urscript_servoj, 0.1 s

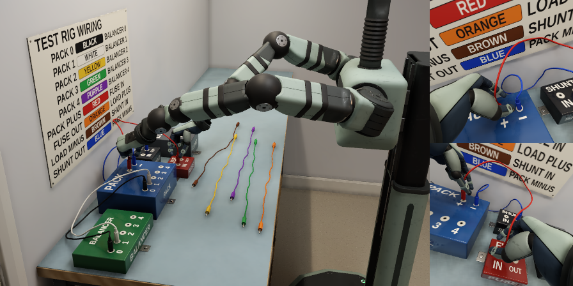R joints 116 -14 40 73 28 7 32, 623 111 82, 14 49 -86, 97 -26 1, 9, tips 12 25 105, 13 56 105, 6 37 55, -9 35 49. L joints 111 25 35 56 10 -18 -7, 734 222 122, 14 -50 -86, -97 -25 -1, 11, tips 13 -23 105, 13 -55 106, 5 -37 55, -8 -35 49. Torso joints 685. Base. Camera 264 1348 678, 17 -90 -40, -98 -19 1
servoj([2.0177, -0.2361, 0.6969, 1.2702, 0.4971, 0.1209, 0.5503]) # right
rq_move(226) # right
set_thumb([0.012, 0.025, 0.105]) # right
set_index([0.013, 0.056, 0.105]) # right
set_middle([0.006, 0.037, 0.055]) # right
set_ring([-0.009, 0.035, 0.049]) # right
servoj([1.9294, 0.4384, 0.6103, 0.9800, 0.1823, -0.3056, -0.1217]) # left
rq_move(221) # left
set_thumb([0.013, -0.023, 0.105]) # left
set_index([0.013, -0.055, 0.106]) # left
set_middle([0.005, -0.037, 0.055]) # left
set_ring([-0.008, -0.035, 0.049]) # left
set_torso([0.685])
set_base([0.000, 0.000, 0.0000])

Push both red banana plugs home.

servoj([1.9722, -0.2790, 0.7304, 1.1758, 0.5852, 0.0743, 0.4856]) # right
rq_move(214) # right
set_thumb([0.012, 0.021, 0.104]) # right
set_index([0.013, 0.057, 0.105]) # right
set_middle([0.006, 0.037, 0.061]) # right
set_ring([-0.009, 0.034, 0.054]) # right
servoj([1.9316, 0.3668, 0.5767, 0.9501, 0.2503, -0.3102, -0.1170]) # left
rq_move(213) # left
set_thumb([0.013, -0.022, 0.105]) # left
set_index([0.012, -0.058, 0.105]) # left
set_middle([0.005, -0.036, 0.061]) # left
set_ring([-0.008, -0.034, 0.054]) # left
set_base([0.000, 0.000, -0.0004])
